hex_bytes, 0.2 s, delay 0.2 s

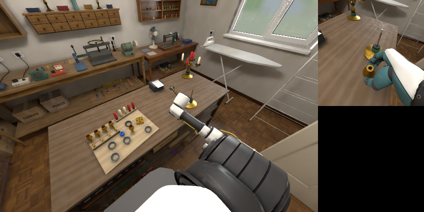R 144 574 578, -28 90 34, 77 0 64, 29, tips 15 25 124, 24 69 125, 5 69 124, -10 43 56, -22 42 51. Base. Head -37 46. Camera 696, 0 72 69, 100 0 0

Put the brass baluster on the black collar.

8419107907DB7FF84DDA37F48037FF80080080080C7F27FD800800800800800800800800800800800
